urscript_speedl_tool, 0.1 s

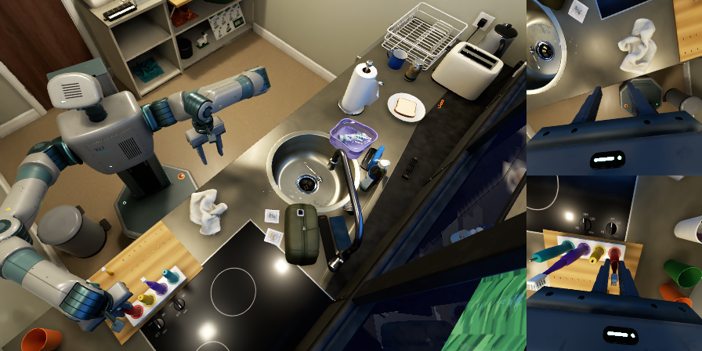R -394 1012 61, 0 100 0, -70 0 -71, 19. L -158 947 592, 5 100 -7, -81 0 -58, 60. Base. Camera 2065, 4 88 48, 100 -4 0

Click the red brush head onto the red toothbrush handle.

speedl(in_tool([0.005, 0.001, 0.003, 0.00, 0.00, 0.00]), a=5) # right
rq_move(192) # right
speedl(in_tool([0.004, 0.000, 0.002, 0.00, 0.00, 0.00]), a=5) # left
rq_move(136) # left
set_base([0.000, 0.000, 0.00])
